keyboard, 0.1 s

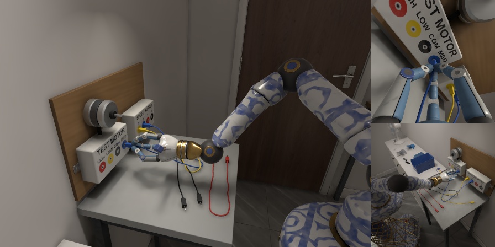R -158 393 638, -96 9 25, 17 -49 85, 2, tips 0 -8 146, 8 5 147, -8 5 147. Camera 505, 1 43 90, 100 -2 0

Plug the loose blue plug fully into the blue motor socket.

> a4 z7
